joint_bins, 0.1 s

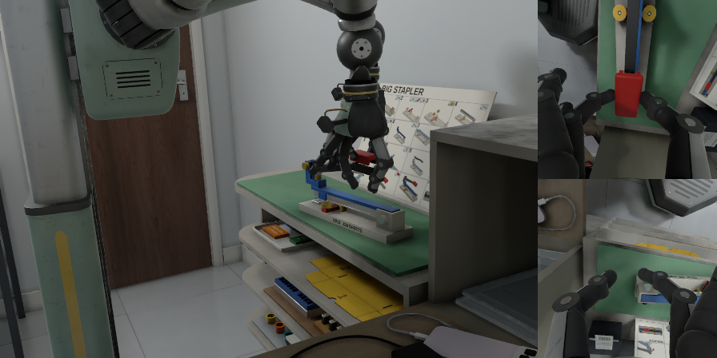R joints 119 51 -128 127 -68 5 46, 422 -265 945, 0 0 -100, -42 91 0, 25, tips 0 -22 145, 23 103 129, 0 21 147, -23 102 129. L joints 106 -7 -111 78 -70 23 11, 499 -100 961, -5 -1 -100, 97 24 -5, 26, tips 0 23 144, 23 -78 145, 0 -21 146, -23 -79 145. Torso joints 750. Base. Camera 30 -1125 1203, 24 94 -25, 96 -26 -6

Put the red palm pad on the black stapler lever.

128 128 128 128 128 128 128 50 128 128 128 128 128 128 128 128 128 128 128 128 126 128 127 122 128 134 124 23 128 128 128 128 128 128 128 128 128 128 128 128 128 128 128 128
